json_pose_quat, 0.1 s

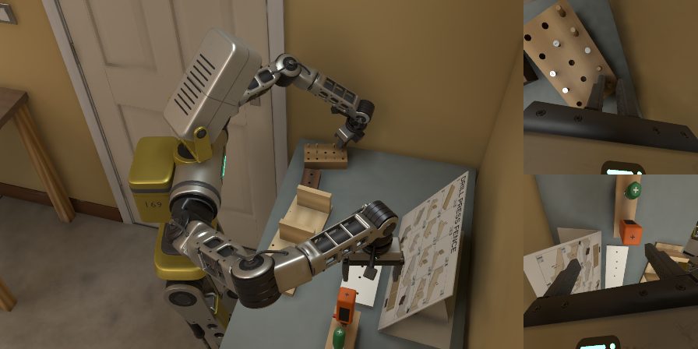R 470 -280 317, 0 0 -100, -100 0 0, 104. L 464 442 57, -26 28 -93, 72 69 1, 19. Base. Camera 302 -1019 1445, -6 69 -73, 100 4 -5
{"right": {"position": [0.470, -0.280, 0.317], "rotation": [0.000, 0.707, -0.708, 0.001], "gripper": 0.104}, "left": {"position": [0.464, 0.442, 0.057], "rotation": [0.175, -0.385, -0.903, -0.078], "gripper": 0.019}, "base": [0.000, 0.000, 0.000]}

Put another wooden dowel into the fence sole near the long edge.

{"left": {"gripper": 0.000}}
